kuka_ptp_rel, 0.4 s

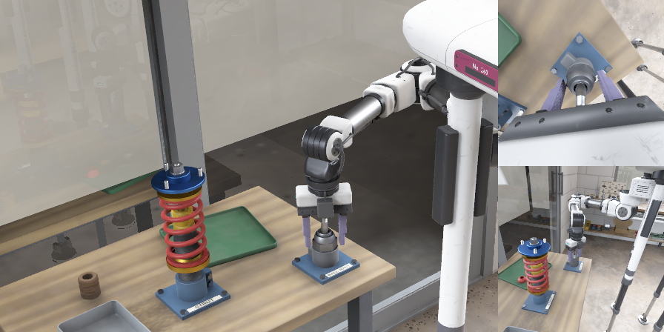R joints 16 88 -95 138 -95 88 -38, 435 262 68, 0 1 -100, -34 -94 -1, 60. Torso joints 559. Base. Camera -935 875 991, 85 -28 -44, -35 -93 -7

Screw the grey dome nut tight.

PTP_REL {A1 -0.03, A2 1.43, A3 -0.54, A4 0.05, A5 0.57, A6 -1.46, A7 -27.73}
